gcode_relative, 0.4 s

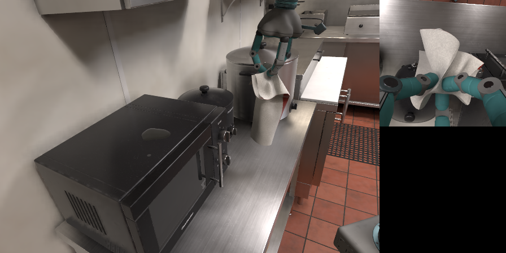R 207 -424 370, 15 -6 -99, 94 32 13, 8, tips 0 -18 177, 8 4 171, -13 7 174. Camera 597 242 633, -15 -85 -51, -97 24 -10

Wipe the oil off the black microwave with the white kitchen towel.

G91 G1 X51.6 Y69.1 Z28.5 A-1.0 B-6.8 C-10.1 S10.0
